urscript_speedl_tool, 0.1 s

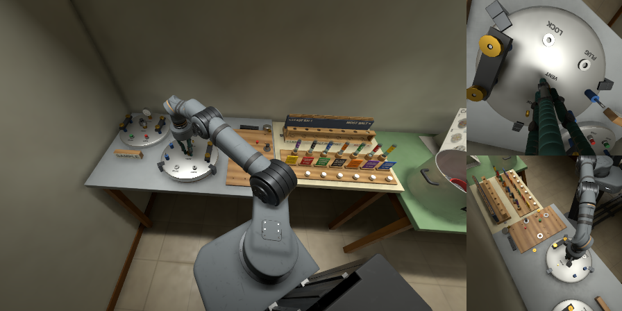R -242 760 639, 1 100 1, -36 1 -93, 25. Base. Head -28 51. Camera 831, 0 78 63, 100 0 0

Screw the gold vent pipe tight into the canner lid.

speedl(in_tool([0.006, -0.001, 0.000, -0.07, -0.01, -0.02]), a=5)
rq_move(183)
set_base([0.000, 0.000, 0.00])
set_head([0.00, 0.00])
